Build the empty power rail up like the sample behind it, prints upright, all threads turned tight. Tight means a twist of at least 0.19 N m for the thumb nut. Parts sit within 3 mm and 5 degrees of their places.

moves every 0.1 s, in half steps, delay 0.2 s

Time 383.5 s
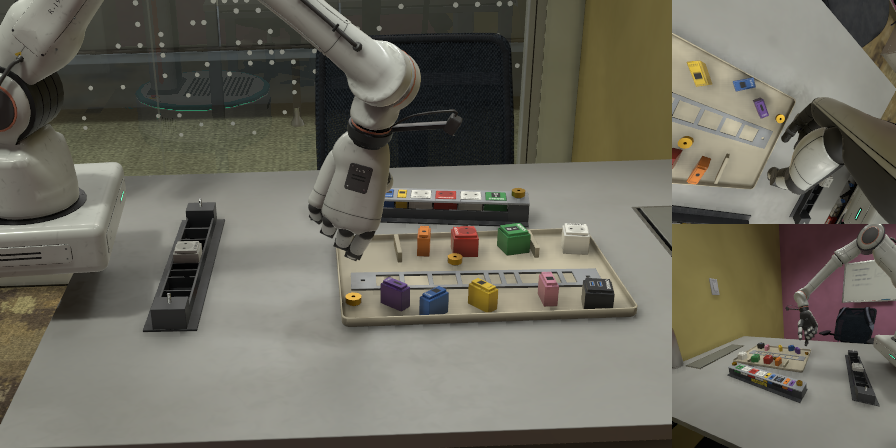C525 R506658588493568573475570433035t521527677i522606678m509562605r486557593l470555584e429533584

R530488488494450476500
R522486491492450480500
R516484491492448483500
R509484492493446487500
R502486493493446490500
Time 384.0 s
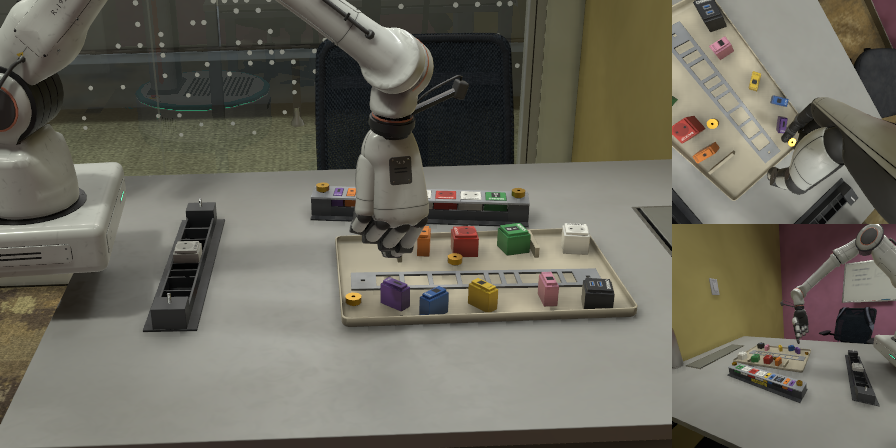C525 R514656584474575561524567429035t521527677i522606678m509562605r486557593l470555584e430534585

R494490497495446491500
R489492500497448494500
R486492502497446497500
R484494504499446499500
R484496504500446500500
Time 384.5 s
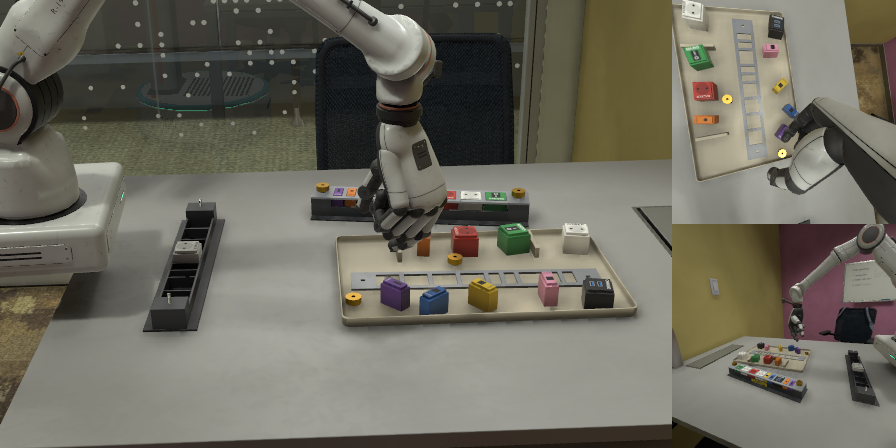C525 R513654582453579539561561450035t521527677i522606678m509562605r486557593l470555584e429534586

R483496502501446499500
R484496501501446499500
R486496499500446500500
R490496498500444500500
R492496497500446500500
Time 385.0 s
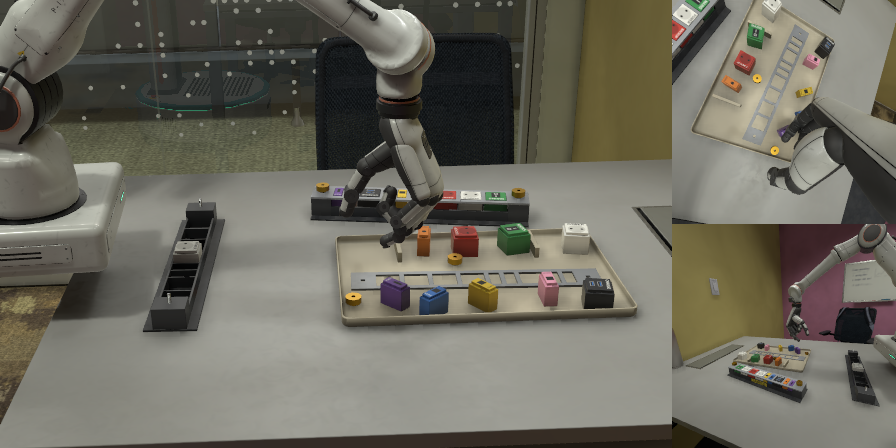C525 R508653581441580509579560488035t521527677i522606678m509562605r486557593l470555584e429533588

R492496494501446501500
R493496495501446501500
R495496494501446499500
R497496494501446499500
R503498497503446500500
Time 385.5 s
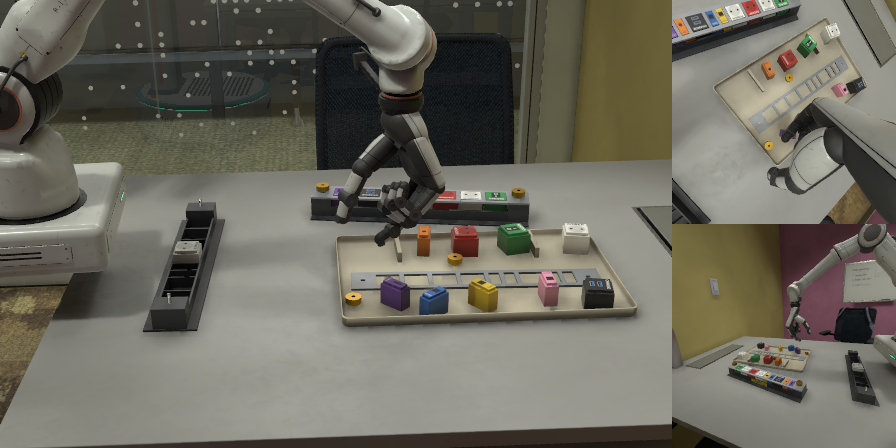C525 R507652578444580478574561530035t521527677i522606678m509562605r486557593l470555584e429533589

R510502505504446499500
R519508515507446496500
R530512527512448495500
R545520540517450492500
R560524550522452485500
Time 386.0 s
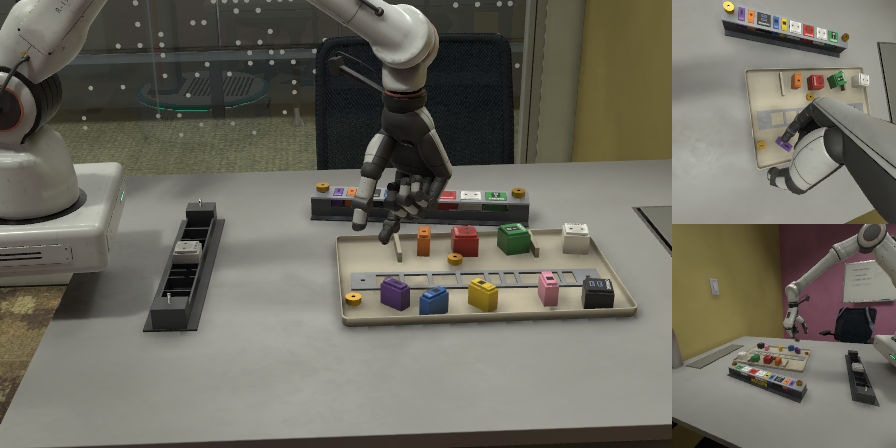C525 R511653579464582456550557565035t521527677i522606678m509562605r486557593l470555584e430534590

R570522555523460481500
R576514555522468480500
R580508554521474475500
R584502553519478474500
R586498551518482472500
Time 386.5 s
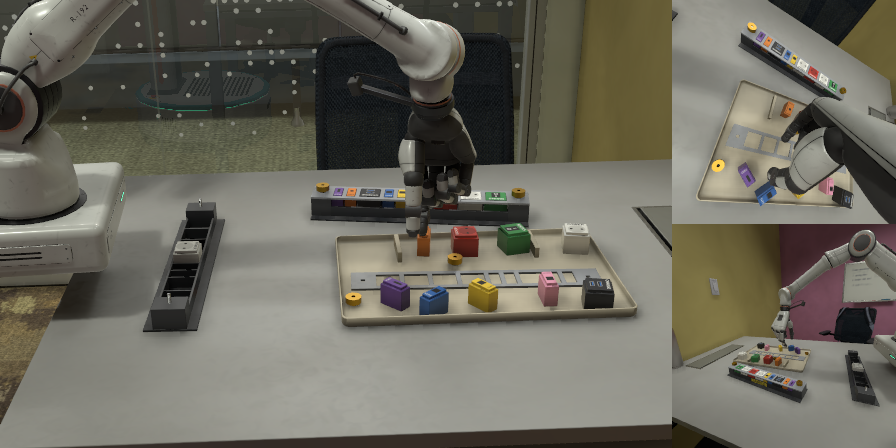C525 R531659593493593463526537589035t521527677i522606678m509562605r486557593l470555584e439541592

R586498549518486472500
R587500547517488471500
R589500543515490469500
R589500540514494468500
R592500537514496465500
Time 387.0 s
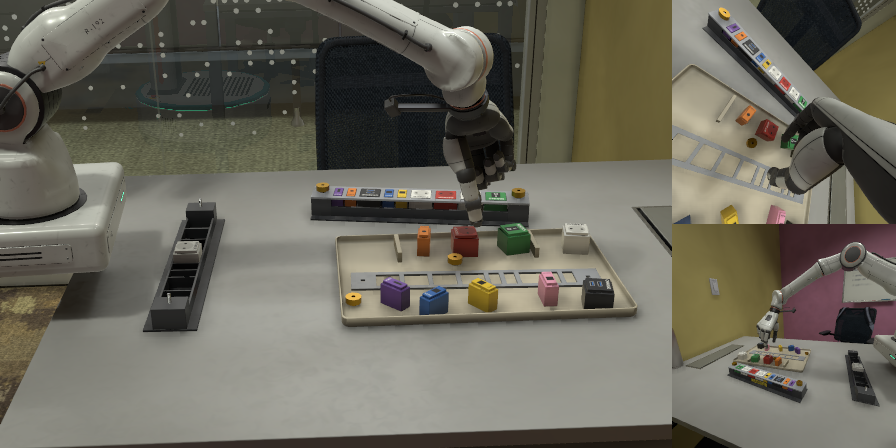C525 R557660608520596478518518597035t521527677i522606678m509562605r486557593l470555584e447551593

R592502535511496465500
R594504530508498465500
R595506526507500463500
R588512522504500463500
R574522516501500466500
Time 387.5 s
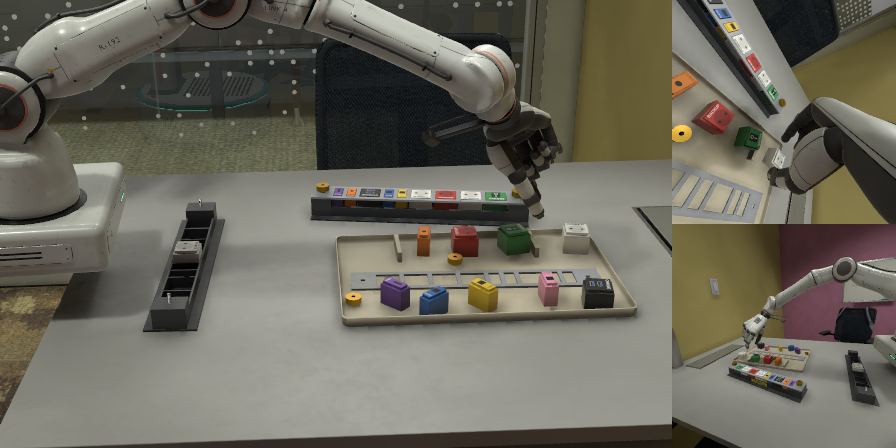C525 R584661618548587488517504598035t521527677i522606678m509562605r486557593l470555584e454564594

R553534510500500473500
R531536504499500482500
R511530500
R501516499
hold
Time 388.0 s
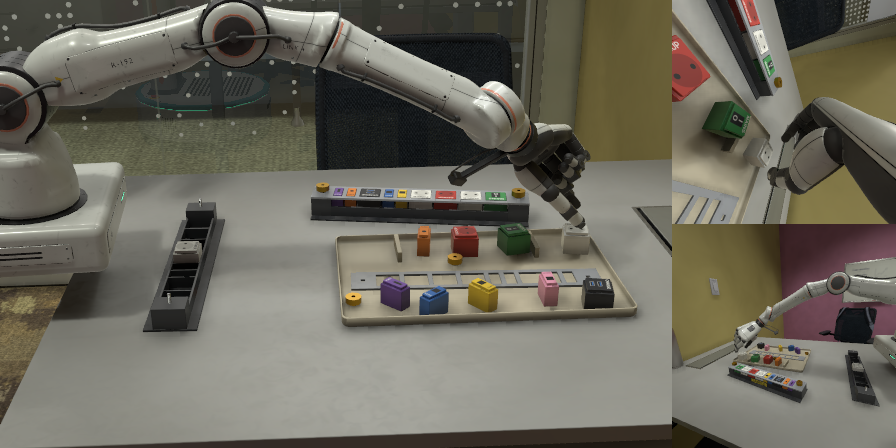C525 R600668622565575488517501599035t521527677i522606678m509562605r486557593l470555584e460579596

hold
hold
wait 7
R499482499
R499464499
R497446500
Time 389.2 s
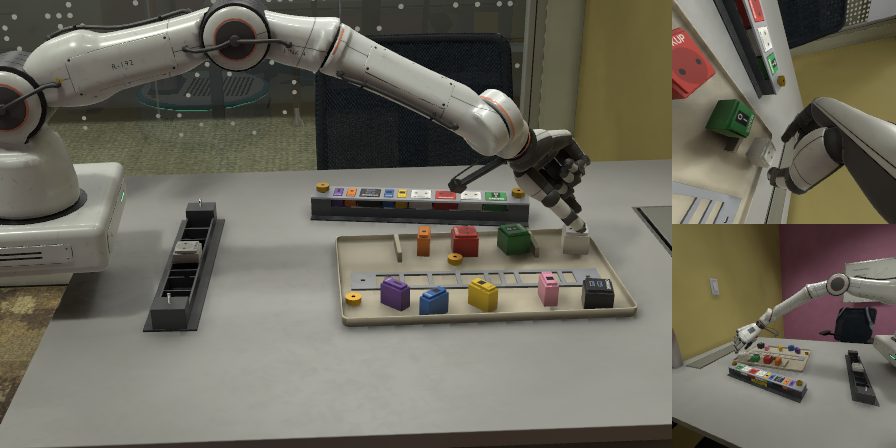C525 R601670622566574488517500598035t521527677i522606678m509562605r486557593l470555584e460580596

R497438500
R497428500
R497424500
R497430500
R499446499
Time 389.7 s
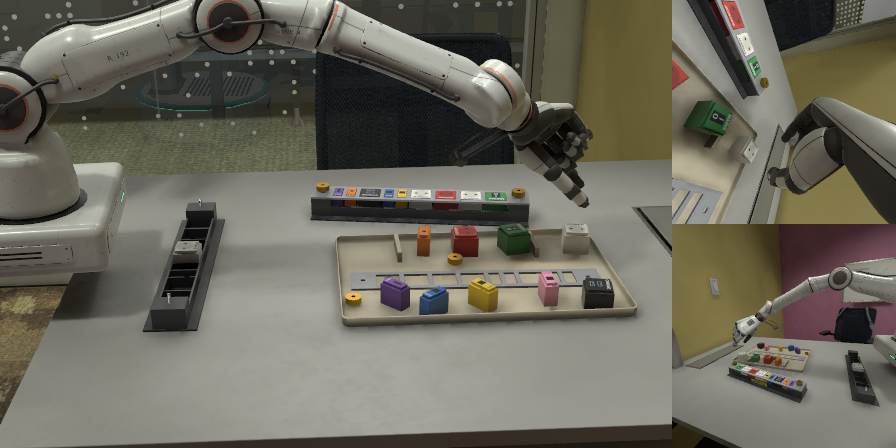C525 R601656622566574488517500598035t521527677i522606678m509562605r486557593l470555584e458573596

R499470499
hold
hold
hold
hold
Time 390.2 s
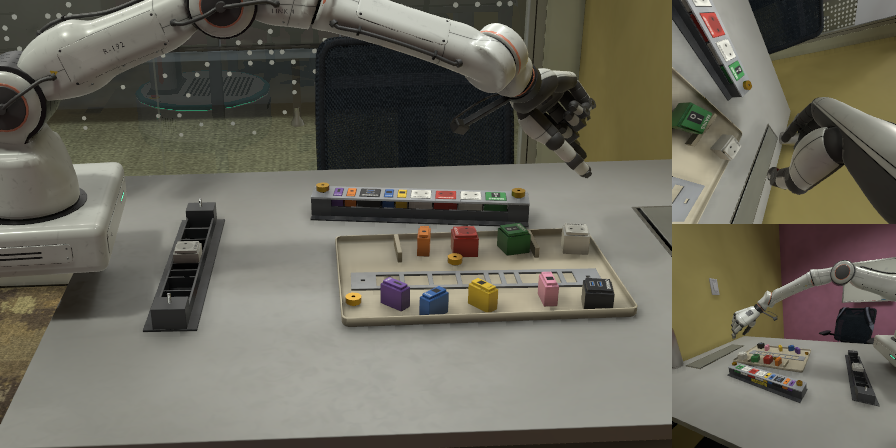C525 R601644622566575488517500598035t521527677i522606678m509562605r486557593l470555584e456568596

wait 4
R497516497
R497538497
R497562497
R499572499500498497500
R497576497
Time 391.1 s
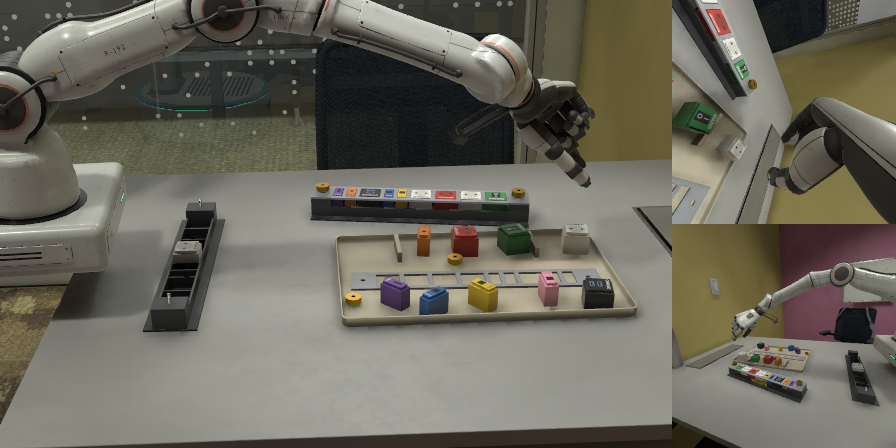C525 R601650621566574488517500598035t521527677i522606678m509562605r486557593l470555584e457570596

R497568497
R497552497500498500500
R499538499
R499518499
hold
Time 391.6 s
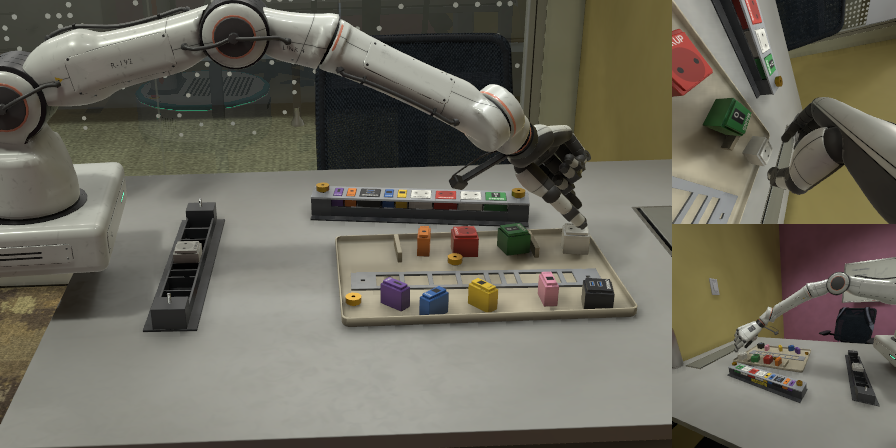C525 R601668621566574489516500599035t521527677i522606678m509562605r486557593l470555584e460579596

hold
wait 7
R497482500
R497464500
R499444499
R499436499
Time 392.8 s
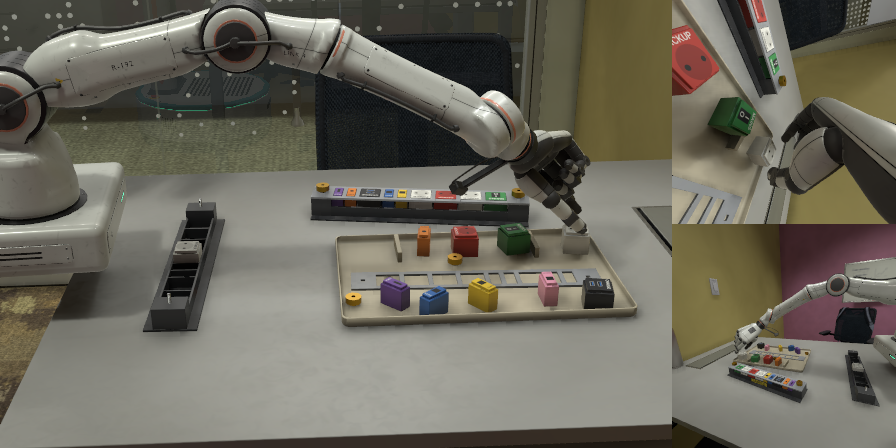C525 R601669621566574489516500599035t521527677i522606678m509562605r486557593l470555584e460580596

R497428500
R497424500
R497430500
R497446500
R499470499
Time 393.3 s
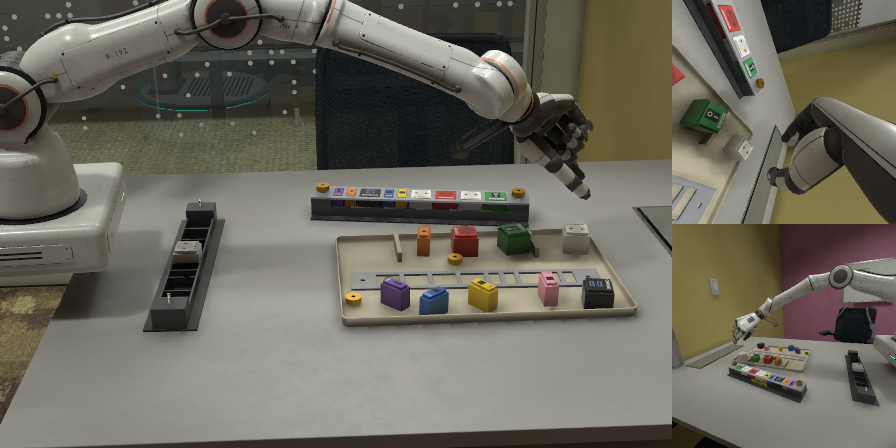C525 R601652621567574489516500599035t521527677i522606678m509562605r486557593l470555584e457571596

R499488499
hold
hold
hold
hold
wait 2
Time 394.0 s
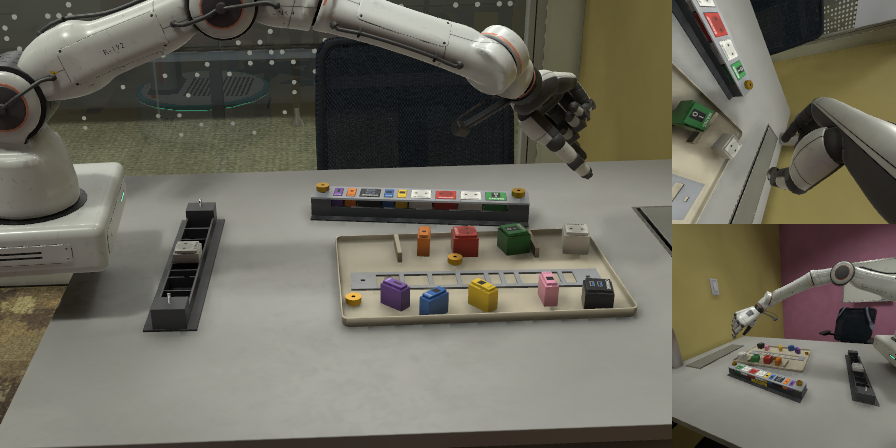C525 R601645621566574489516500599035t521527677i522606678m509562605r486557593l470555584e456568596

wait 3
R497516500
R497538500
R497562500
R499572499
R497576497
R497568497
R497554500
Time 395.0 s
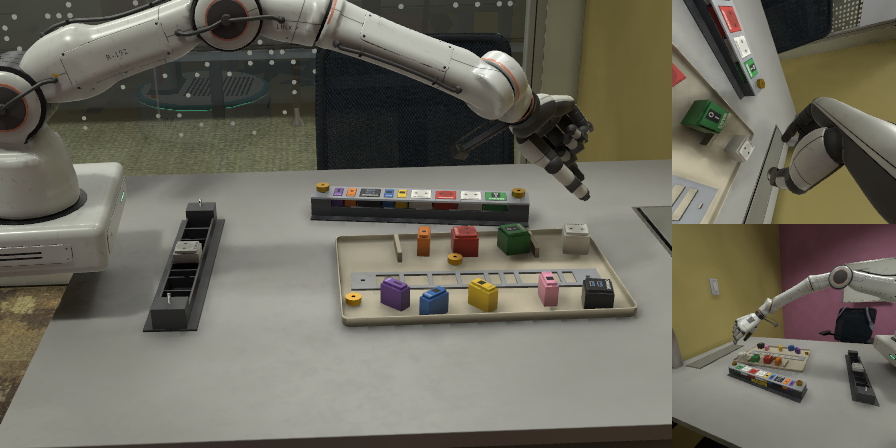C525 R601657621566574489516500599035t521527677i522606678m509562605r486557593l470555584e458574596

R497538500
R497518500
hold
hold
hold
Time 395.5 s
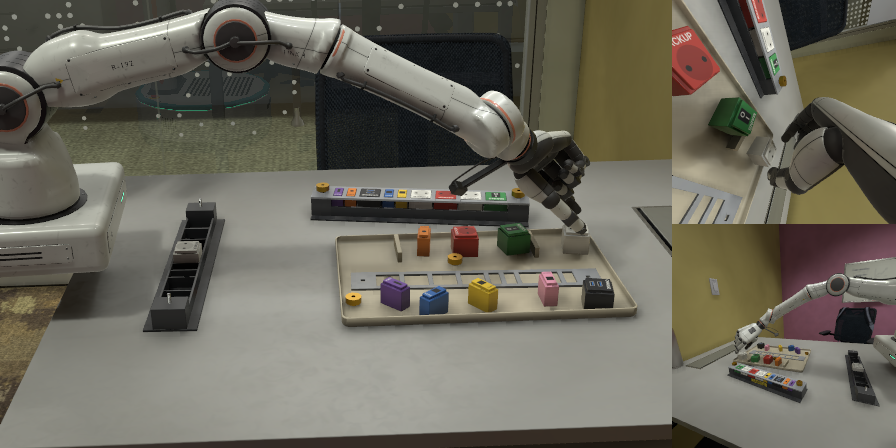C525 R601670621566574489516500599035t521527677i522606678m509562605r486557593l470555584e460581596

hold
R499498499
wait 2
R497510500
R499522499
R499526499
R499522499
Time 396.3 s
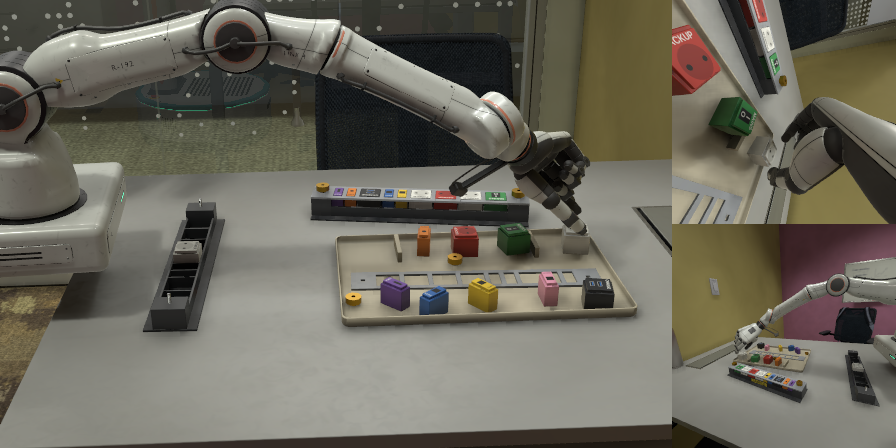C525 R601671621566574489516500599035t521527677i522606678m509562605r486557593l470555584e460581596

R497518500
R500514500
R500504500
hold
hold
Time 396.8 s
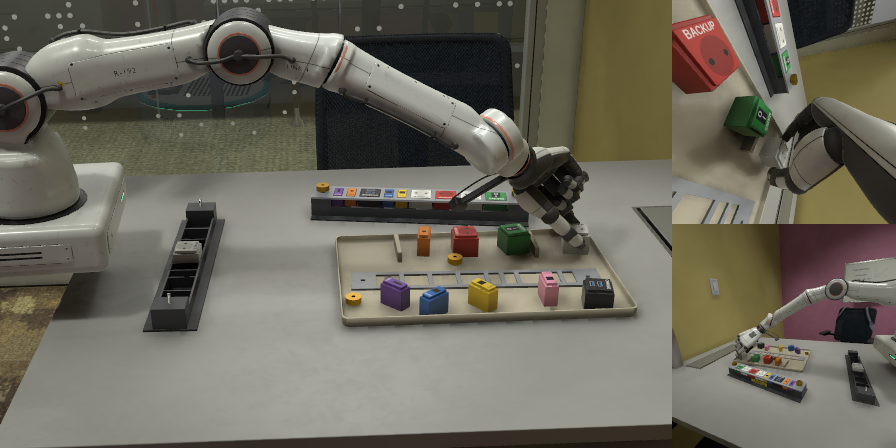C525 R601677621566574489516500599035t521527677i522606678m509562605r486557593l470555584e461586596

Rt500504500i500496500
Rt500506500i500494500
Rt500506500i500494500
Rt500505500i500494500
Rt500504500i500494500
